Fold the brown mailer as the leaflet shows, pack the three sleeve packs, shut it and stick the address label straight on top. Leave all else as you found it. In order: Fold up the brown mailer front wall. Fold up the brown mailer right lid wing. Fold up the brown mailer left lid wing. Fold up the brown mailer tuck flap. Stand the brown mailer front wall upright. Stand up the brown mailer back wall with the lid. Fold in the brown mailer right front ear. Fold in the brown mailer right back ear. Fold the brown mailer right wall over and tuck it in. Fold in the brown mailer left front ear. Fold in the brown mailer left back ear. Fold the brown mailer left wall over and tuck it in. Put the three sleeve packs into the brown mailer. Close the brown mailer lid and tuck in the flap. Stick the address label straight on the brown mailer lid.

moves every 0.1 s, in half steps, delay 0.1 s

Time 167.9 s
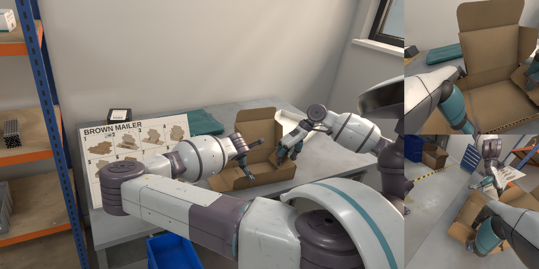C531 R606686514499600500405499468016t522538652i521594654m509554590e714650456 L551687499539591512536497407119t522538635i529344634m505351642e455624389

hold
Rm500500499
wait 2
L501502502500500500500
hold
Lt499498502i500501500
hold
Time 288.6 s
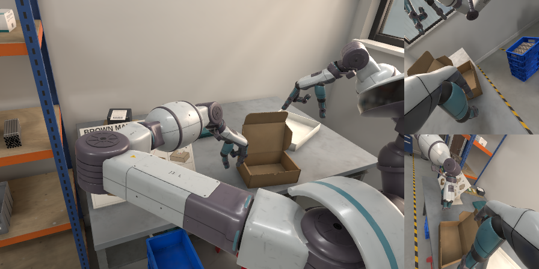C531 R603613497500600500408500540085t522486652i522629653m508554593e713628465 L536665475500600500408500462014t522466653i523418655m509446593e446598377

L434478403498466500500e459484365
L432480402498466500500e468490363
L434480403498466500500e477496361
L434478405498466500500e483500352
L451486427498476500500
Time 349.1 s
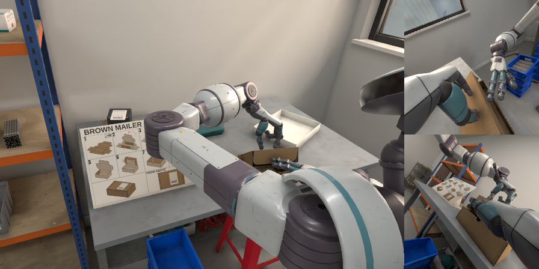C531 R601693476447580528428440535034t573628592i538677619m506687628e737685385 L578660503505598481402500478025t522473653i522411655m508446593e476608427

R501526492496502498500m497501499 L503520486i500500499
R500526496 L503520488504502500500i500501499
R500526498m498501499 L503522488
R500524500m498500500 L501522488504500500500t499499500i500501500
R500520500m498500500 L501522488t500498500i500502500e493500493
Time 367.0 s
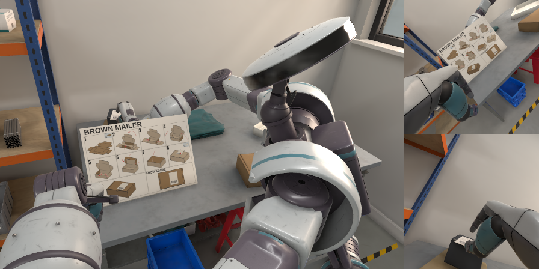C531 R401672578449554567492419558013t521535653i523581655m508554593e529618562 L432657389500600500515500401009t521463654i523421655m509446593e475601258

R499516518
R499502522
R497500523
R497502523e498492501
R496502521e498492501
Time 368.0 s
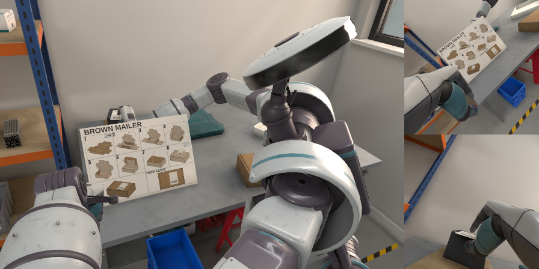C531 R400678586448552568493418557013t521535653i523581655m508554593e528620561 L432658389500600500515500401009t521463654i523421655m509446593e475601258

Rt500505500i500496500
hold
Ri500496500
Rt500504500i501496500
Ri501496500
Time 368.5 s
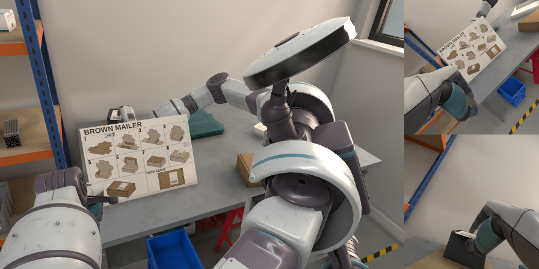C531 R400677586448552568493418557006t521539653i523577655m508554593e528620561 L432657389500600500515500401009t521463654i523421655m509446593e475601258

Rt500503500i501496500
Rt500504500i500496500
Ri500496500
Rt500504500i500496500
Rt500504500i501496500
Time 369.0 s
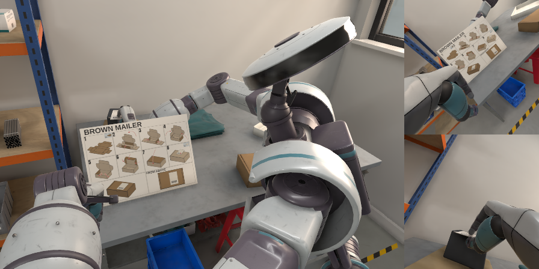C531 R400677586448552568493418557000t522545653i524571655m508554593e528620561 L432657389500600500515500401009t521463654i523421655m509446593e475601258

Rt500504500i501496500
Rt500504500i500501500
Rt500502499i500497499
Rt500505498i501492497m500500497
Rt501508497i502487496m500499496
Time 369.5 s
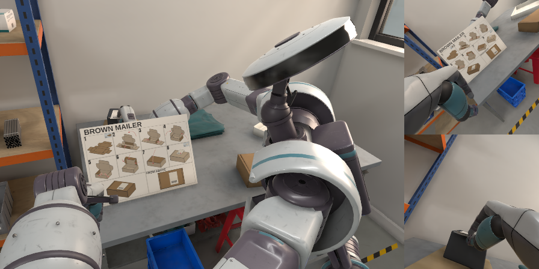C531 R400677586448552568493418557000t522548653i525570655m508554593e528620561 L432657389500600500515500401009t521463654i523421655m509446593e475601258

Ri502488496
Rt501508497i502488496m500500496
Rm500500496
R499502498499500498500m500500496
Rm500500496
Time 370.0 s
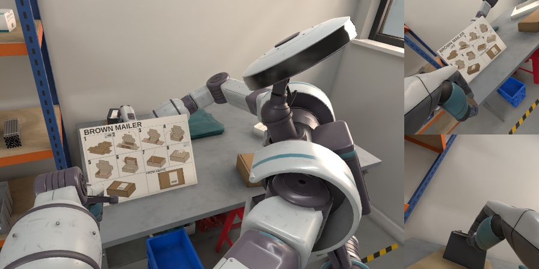C531 R400677586448551569493418557000t522550652i525568655m508554586e528620561 L432657389500600500515500401009t521463654i523421655m509446593e475601258

Rm500500496
Rm500500496
R502498486
R504490474m500501497
R507468466
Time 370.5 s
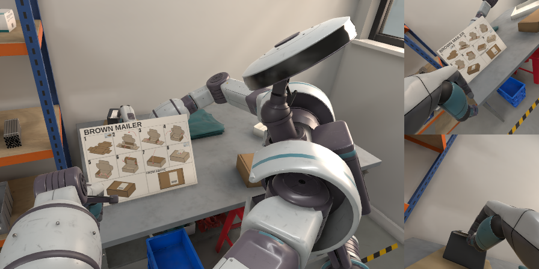C531 R400677586449552569493418557000t522550652i525568655m509554581e528620561 L432658389500600500515500401009t521463654i523421655m509446593e475601258

R514446472
R530432489500496500500t500506498i501493497m500501499e541464523
R546428504500492500500t500507498i501492497e565456532
R563426518500488500500t501508498e592456538
R573428522500486500500e611462537
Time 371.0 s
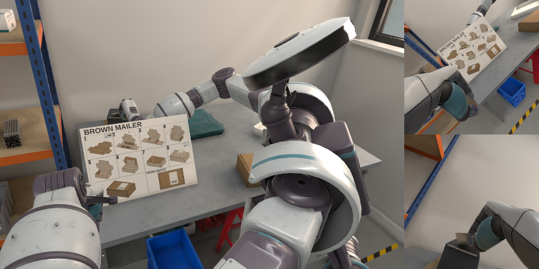C531 R407662581446552567491418557000t521550652i525566654m509556579e541612567 L432658389501600500515500401009t521463654i523421655m509446593e475602258

R579428524500486500500e622468532
R575434521500486500500e619472525
R548458513e576484514
Re531492506
R498500501
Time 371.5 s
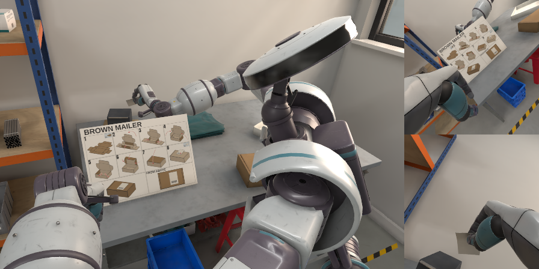C531 R424647585440552561485418555000t522551652i525566654m509556579e563606573 L433657389500600500515500401009t521463654i523421655m509446593e475601258

R496502500
hold
hold
R503498501
R501500502500498500500
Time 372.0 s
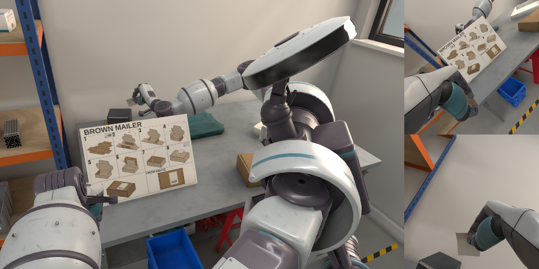C531 R423647585440552561485418555000t522551652i525566654m509556579e563606573 L432657389500600500515500401009t521463654i523421655m509446593e475601258

hold
R500500500
hold
hold
B499501498
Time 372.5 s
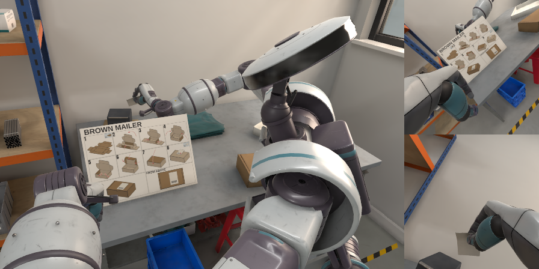C531 R423647585440552561485418555000t522551652i525566654m509556579e564606573 L432657389500600500515500401009t521463654i523421655m509446593e475601258

B495502491
B490505481
B485508471
B480511461
B475514452
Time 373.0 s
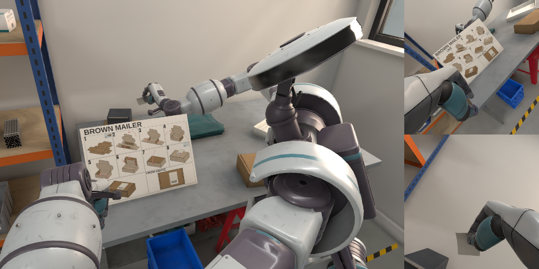C531 R442647592445552565489418556000t522551652i525566654m509556579e581606569 L437658396501600500508500400009t521463654i523421655m509446593e469601262

B470517443
B467519436
B464521430
B461523424
B459525420
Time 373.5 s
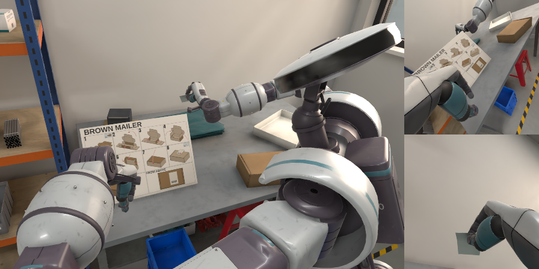C531 R504647604461552576502418557000t522551652i525566654m509556579e634606549 L453658415501600500485500401009t521463654i523421655m509446593e454601276

B457526417
B457526415
B457526414
B457526415
B458525417
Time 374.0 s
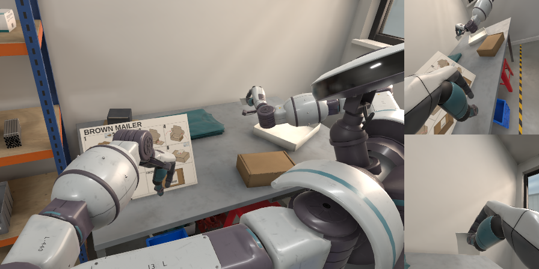C531 R586647598485552584519418554000t522551652i525566654m509556579e693606507 L481657432501600500456500410009t521463654i523421655m509446593e439601300

B459524420
Rt503507498i502490497 B462523425
B464521431
R497502501500502500500 B468519437
Rt502509497 B472516445
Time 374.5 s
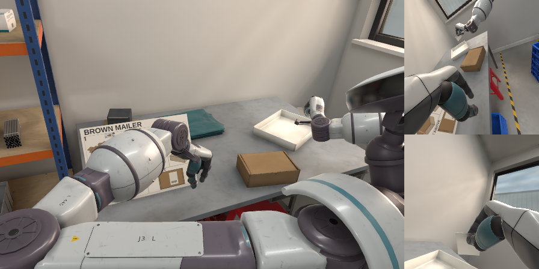C531 R652647572508552585533418547000t522550652i526565654m509556579e732606457 L507657440500600500434500425009t521463654i523421655m509446593e433601323

B476513453
B480510463
B485508472
B491505483
B496502492
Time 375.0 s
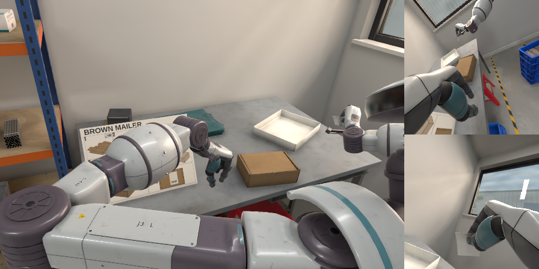C531 R680647555518552584538418542000t522550652i526566655m509556579e745606433 L520657441500600500426500433009t521463654i523421655m509446593e433601334

hold
hold
hold
hold
hold
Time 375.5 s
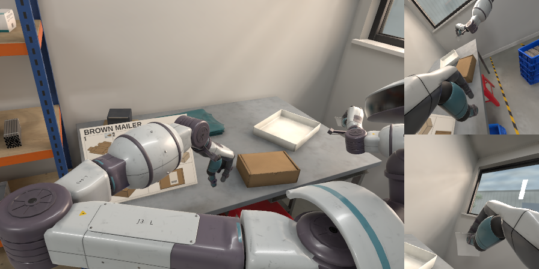C531 R681648555519552583539418542000t522550652i526566655m509556579e746606430 L521658441500600500425500434009t521463654i523421655m509446593e433601335

hold
hold
R463502478500488500500 L508502544500510500500
R426502455500476500500 L514504587500518500500
R405504446500470500500e507502491 L518506612500524500500
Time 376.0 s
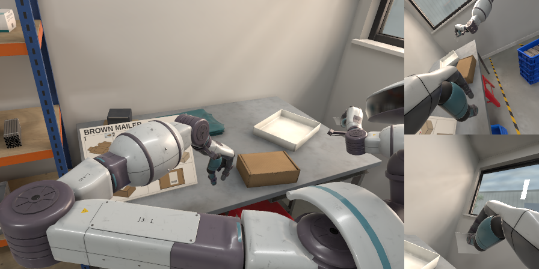C531 R676647551515552584536418544000t522550652i526566655m509556579e746606430 L522657446501600500422501437010t521463654i523421655m509446593e433602338

R406504448500470500500e503498496 L518506612500524500500
R405502446500468500500e502496498 L518504610502524498500
R405502444500468500500 L517504606502522498500e539508609
R405502444500468502500 L517504606502522500500e545508608
R405502446500468502500 L519502608502524500500e551510606
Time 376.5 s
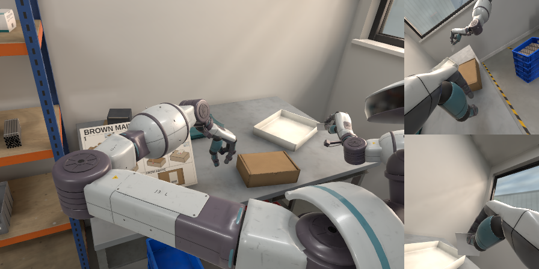C531 R651648538493552585523418552000t522550652i526566655m509556579e747607429 L526659474502600500411501455010t521463654i523421655m509446593e441604368

R405504446500468502500 L519508608502524500500e557516605
R405504446500468500500 L516506609502522500500e564512604
R405502446500468500500 L517504608502522500500e572508605
R405502446500468500500 L518504600502522502500e575506598
R405500446500468502500 L513502565502514502500
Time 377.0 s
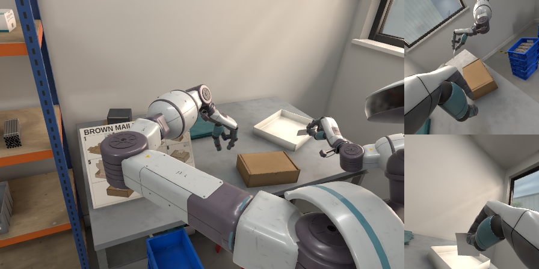C531 R626649524471552580509418556000t522550652i526566655m509556579e744607432 L531660502503600499403502475010t521463654i523421655m509446593e456607395

R405500448500468502500 L504500525
R403500446500468502500t503509497e474504527
R401500443500468500500e474502529
R405502446500468500500e469502530
R408510450498468500500e467508530
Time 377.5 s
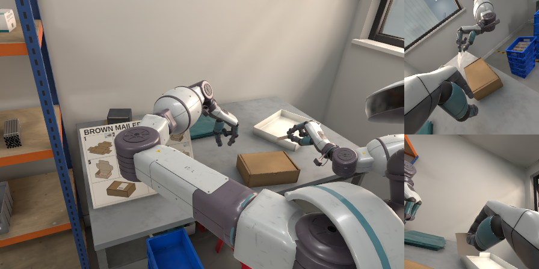C531 R600649510450552570494418557000t522550652i526566655m509556579e738609438 L531660507502600500402502479010t521463654i523421655m509446593e463608403

R425526461498474502500e468516528
R443546472500480502500e472522524
R468558481500488500500e477526517
R489558490e487526508
R501552492e492524503
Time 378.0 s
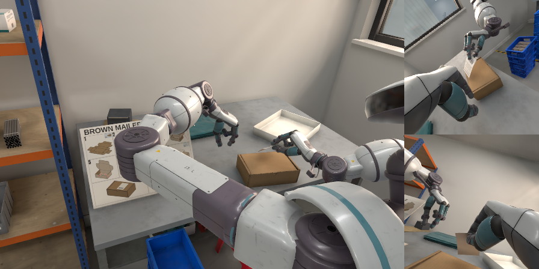C531 R585659501439552560484418555000t522550652i526566655m509556579e730613445 L532660507502600500402502478010t521463654i523421655m509446593e463608403

R505546491e494522501
R504540488e494520501
R502538486e496520499
R502536486e494520499
R502536486e494518501
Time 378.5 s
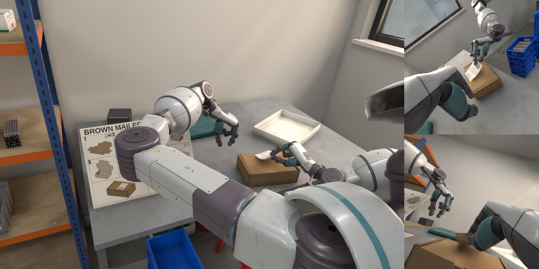C531 R586670498439552560484418555000t522550652i526566655m509556579e728620445 L532660508502600500402502478010t521463654i523421655m509446593e463608403

R501526492
hold
hold
hold
hold
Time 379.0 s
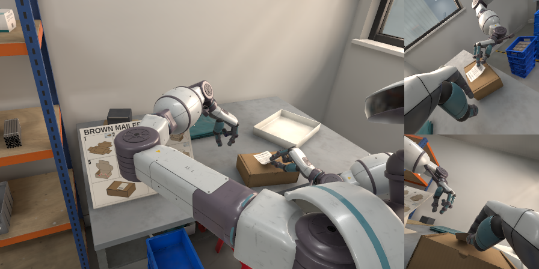C531 R586674497439552560484418555000t522550652i526566655m509556579e728621446 L532660507502600500402502478010t521463654i523421655m509446593e463608403

hold
hold
R500502502
hold
hold
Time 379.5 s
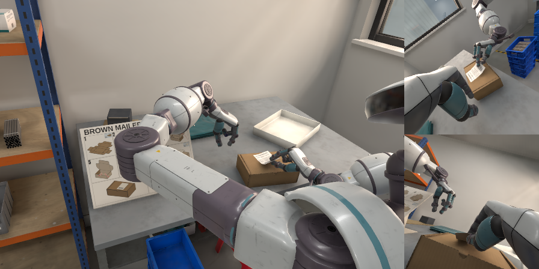C531 R586674498439552560484418555000t522550652i526566655m509556579e728621446 L532660507502600500402502478010t521463654i523421655m509446593e463608403

hold
R502500498500502500500 L545506511
R505500497500506500500 L588514519e539504540
R508500497500506500500 L618520523e551502552
R508500497500506500500 L616518525e552502548
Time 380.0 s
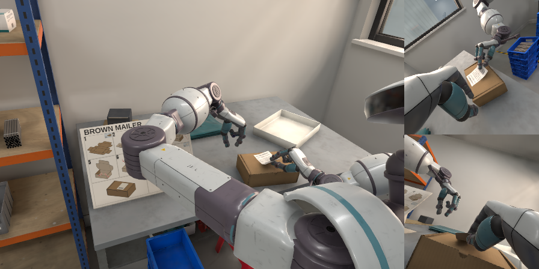C531 R586674497441552561485418556000t522550652i526566655m509556579e728622446 L543662510502600500402502478010t521463654i523421655m509446593e467609407

L614520521e556508548
R500498498 L608518520e556510545
R500500500 L592528517e551514538
L573536515e542516530
L551544509e530520518
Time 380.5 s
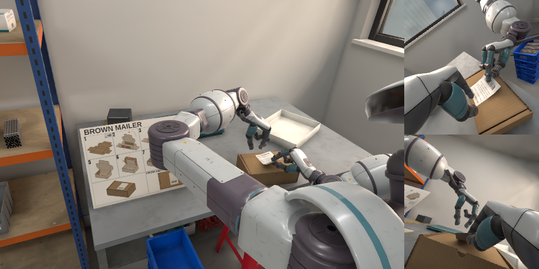C531 R587674497442552562486418556000t522550652i526566655m509556579e728622445 L569668515501600499402501478010t521463654i523421655m509446593e481610419

Rt504509497 L534546503e519522511
L518536501
L506524501
L500516502
L500516500
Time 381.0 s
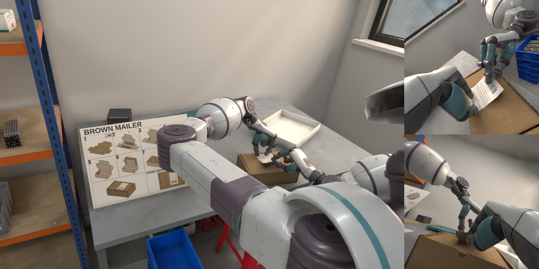C531 R587674497442552562486418556000t523550652i526566655m509556579e728622445 L576676516502600500402501478009t521463654i523421655m509446593e486615422

hold
hold
Lt501500500
hold
Rt502507498i500493497
Rt501502499i500498499 Li499499501
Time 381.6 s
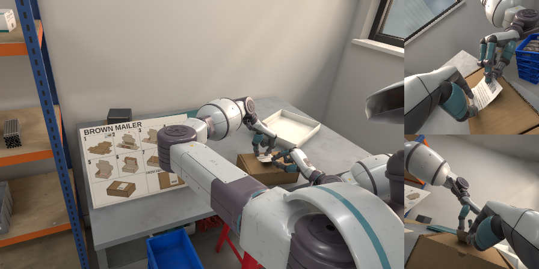C531 R587674497442552562486418556000t523550652i526566655m509556579e728622446 L576677516501600500402501478009t521463653i524422654m509446593e486615422

Rt500499500i500501500
hold
Rt500499500i500501500 L498510502t502499500
Rt500499500i500501500
Rt500497500i500503500 Lt502499499i499498500
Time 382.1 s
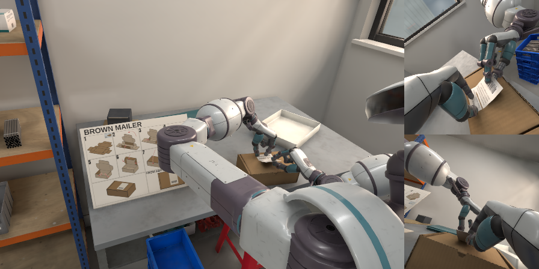C531 R587674497442552562486418556000t523548653i525567655m509556579e728622445 L576677516502600500402502479009t521463653i523422655m509446593e486615422

Rt500492500i499508500m500500502
Rt499487500i498510500m500501505 Li499497500
Rt499487500m500499505
Rt499490500i499505500m500499509
Rt499494500m500499505 Li500501500
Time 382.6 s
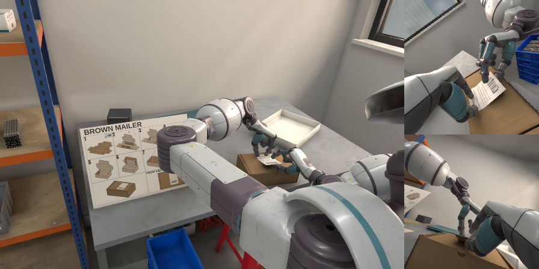C531 R587674497442552562486418556010t522536653i524576654m509556583e727622446 L576677516502600500402502479008t522462652i523422655m509446593e486616422

Rt499497500 Lt500496500i501506499m500500497
Rt499498500m500500503 Lt500491498i501510497m500501496
R503500490t500499500m500500503 Lt500490498i502511497
R505500479t500500501 L500508500t500493499i501504499m500500496
R509500465t500501501m500500503 L502496498t498508502i498490503m500500503
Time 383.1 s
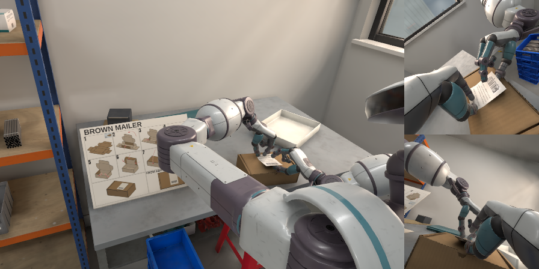C531 R587674496442552562486418556014t521532653i523579654m509555590e728622445 L576677516502600500402502478000t523456651i525430652m509447590e486616422

R514496458t500502500e514500488 L501480494t498513503i498487503m500500503
R532482462t500502500e532486474 L506472475m500500503
R555464480t500501500e557470454 L509474451t500503501i500497501m500499502
R581452500t500502500e577458430 L514486433
R595452514e587454414 L517494428t500498500i500501500
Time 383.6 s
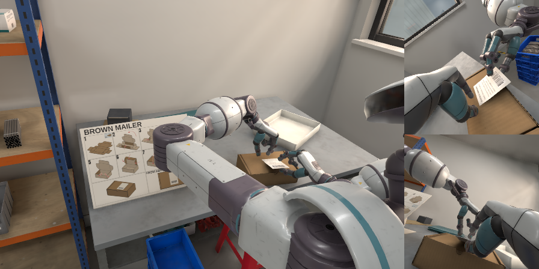C531 R594670488442552562486418556012t521535653i523579654m509554593e735620439 L577673511502600500402502478012t521465653i523420655m509446592e483613420

R603458527e587456403 L515504438
R606462538t500501500e579464398 L509516453
R605466542e569470399 L506522473
R603468541e560470404 L501524490
R573478527 L502524498
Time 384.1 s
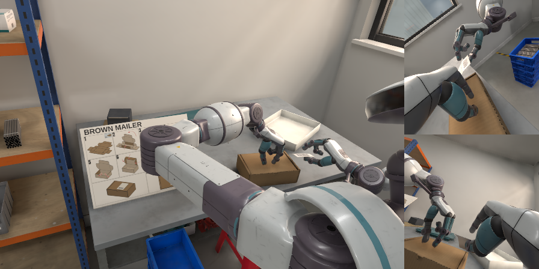C531 R622658496442552562486418556010t521536653i523579654m509555593e759608410 L580675497501600501402501478010t521463653i523421655m509446593e476613414

R534490513 L500520500
L500512500
hold
hold
Li500501500
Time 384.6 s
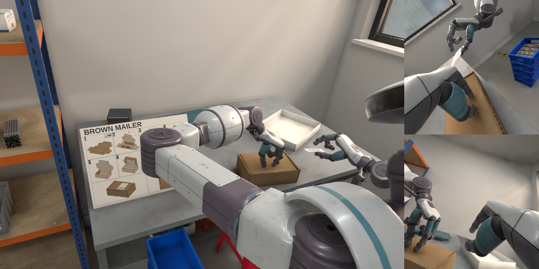C531 R629656498442552562486418556010t521537653i523579654m509555593e761607407 L580677497501600500402501478009t521462653i523420655m509446593e476614414

L500510500t500501500
hold
hold
hold
R498500502
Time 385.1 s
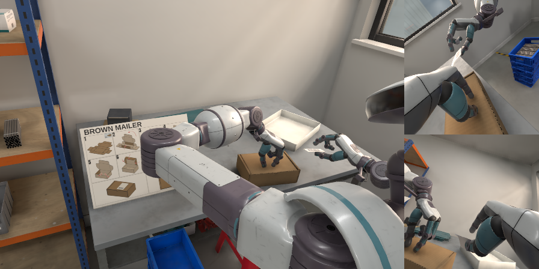C531 R629656498442552562486418556010t521537653i523579654m509555593e761607407 L580677497501600500402501478009t521463653i523421655m509446593e476614414

R497500504
hold
R500502502
Lt501501500
hold
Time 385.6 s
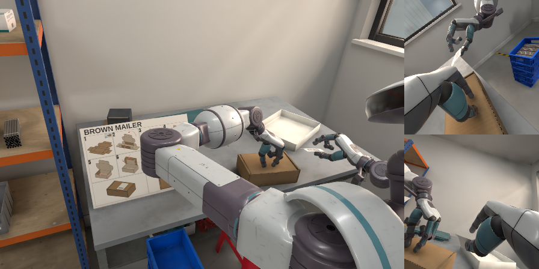C531 R629656499442552562486418556010t521537653i523579654m509555593e761607407 L580677497502600500402502478009t521463653i523421655m509446593e476614414

L497510506
L495508523
L490506543i499500499e520504515
L485506559e527500522
L484506566t497500501e533502525
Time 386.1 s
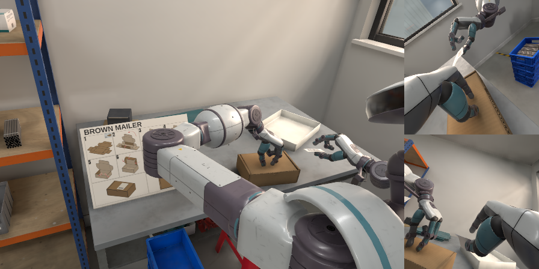C531 R629656498442552562486418556010t521537653i523579654m509555593e761607407 L580677501502600500402502478009t524463653i524422655m509446593e478615416

L484506568t497500500i500501500e537508526
L491506565t497495499i501506499m500500498e539506526
L510506554t497502500i500499501m500500499
L526506540t496502501m499500500
Rt500499500 L523506522t495504501m500500501
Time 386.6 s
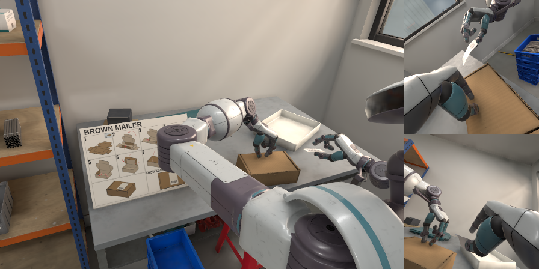C531 R629656498442552562486418556010t521537653i523579654m509555593e761607407 L578677516502600499402501478005t525460653i524425654m509446592e488615423

Rt499499500 Lt495501500m500500501
Lt495499499
Lt495498499
Lt495499500
Lt496499500
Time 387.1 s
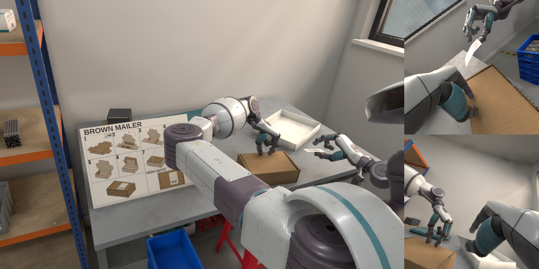C531 R629656498442552562486418556010t521536653i523579654m509555593e761607407 L580677518501600500402501478010t521464653i524421655m509446593e491615425

hold
Rt501501500 L503510490
L507510469
L511510451t499498500
L513510441t504498500e465500477
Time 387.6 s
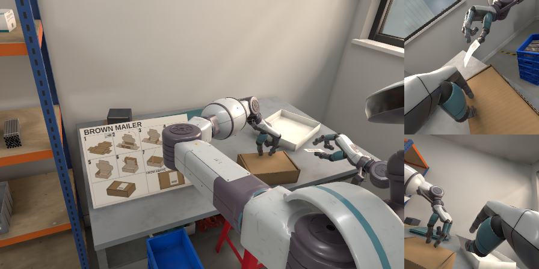C531 R629656499442552562486418556010t521536653i523579654m509555593e761607407 L581677515501600500402501478010t515463653i523421655m509446593e487615423

L513510439t505499500e465494477
L511510439t506500500e467496477
L513510441t505501500e473500480
L513510441t504501500e475502480
L509510455t503501500e480500485
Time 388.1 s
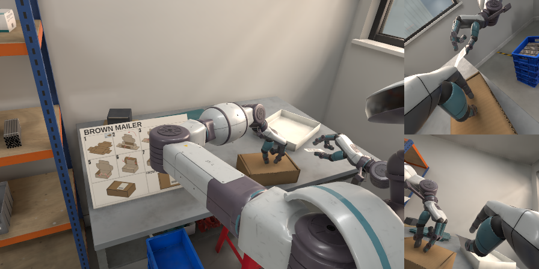C531 R629656499442552562486418556010t521537653i523579654m509555593e761607407 L585677500501600501402502478008t521462653i523421655m509446593e479613417

Rt500500501 L503508476
L501502494t501501501
L500490500t500501501
L490468503
Rt500500499 L475442508t499500500
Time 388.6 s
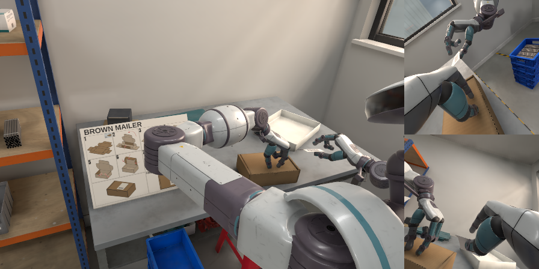C531 R629656499442552562486418556010t521536654i523579654m509555593e761607407 L586677496502600500402502478009t523463653i523421655m509446593e478613416

L454434510e478468485
L432440508e471470478
Rt500499500 L414454506t499500500e460478466
L400464504e455488459
L396470503e456492457
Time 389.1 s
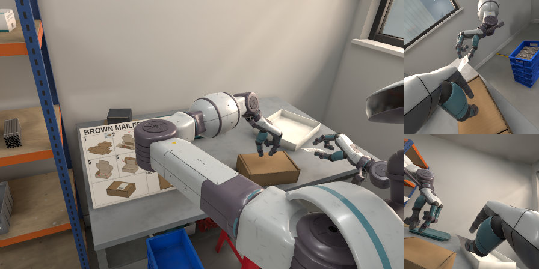C531 R629656499442552562486418556010t521536653i523579654m509555593e761607407 L570662498502600501402502478009t522463653i523421655m509446593e469606409

L394468503e459492460
L397468501e463490460
L395470501e465490461
L394468503e469488463
L397472501e473490466
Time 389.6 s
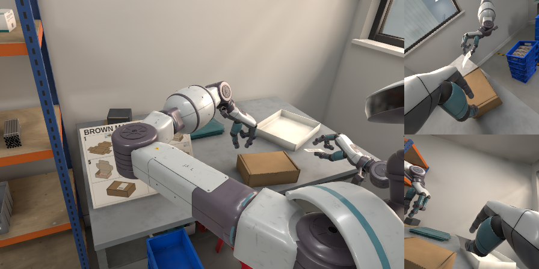C531 R629656499442552562486418556010t521536653i523579654m509555593e761607407 L543654498502600501402502478010t522463654i523421655m509446593e459604398

L423476501e483490479
L462488500
hold
hold
hold
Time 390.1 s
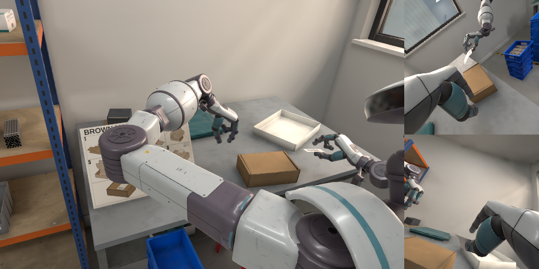C531 R629656499442552562486418556010t521536653i523579654m509555593e761607407 L530650498502600500402502478010t522463654i523421655m509446593e457603395

Rt500500499 L500500500
hold
R482500501t500501500
R455502504500498500500
R437502505500496500500
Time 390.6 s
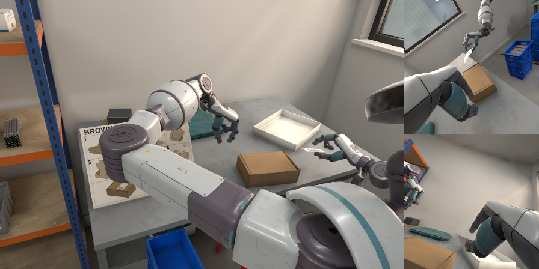C531 R627656499442552562486418556010t521536653i523579654m509555593e759608411 L530650498502600500402502478010t522463654i523421655m509446593e457603395

R430504506500496500500
R432502506500496500500e459506563
R435502505e454504564
R435502505500496500500
R433504502500496500500t500499500
